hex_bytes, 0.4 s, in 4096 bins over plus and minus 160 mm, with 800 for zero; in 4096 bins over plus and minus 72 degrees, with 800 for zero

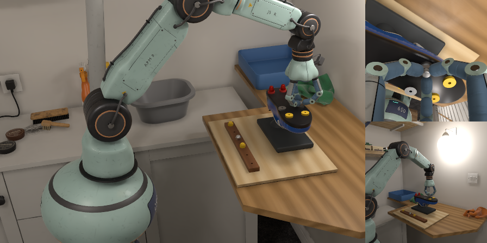R 315 641 1292, 1 100 0, 17 0 -99, 11, tips 0 -13 133, 12 7 132, -12 8 132. Base. Camera 1690, -3 46 89, 100 7 0

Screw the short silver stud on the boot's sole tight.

8027FE7EE8018007E8DF88007698388BF85D86A75C88285F800800800
